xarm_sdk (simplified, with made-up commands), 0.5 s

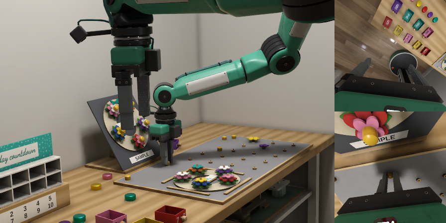R 561 -352 27, 0 0 -100, -42 -91 0, 16. L 467 363 310, 0 0 -100, 0 -100 0, 110. Base. Camera 236 1246 483, 19 -96 -18, -98 -19 -4
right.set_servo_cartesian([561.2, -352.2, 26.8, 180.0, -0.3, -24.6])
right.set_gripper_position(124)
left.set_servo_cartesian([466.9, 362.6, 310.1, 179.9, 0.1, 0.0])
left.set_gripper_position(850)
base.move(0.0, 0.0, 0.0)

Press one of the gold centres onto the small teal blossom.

right.set_servo_cartesian([556.6, -348.4, 54.1, 180.0, -0.3, -24.6])
right.set_gripper_position(0)
left.set_servo_cartesian([466.9, 362.4, 310.2, 179.9, 0.1, 0.0])
base.move(0.1, 0.1, 0.0)
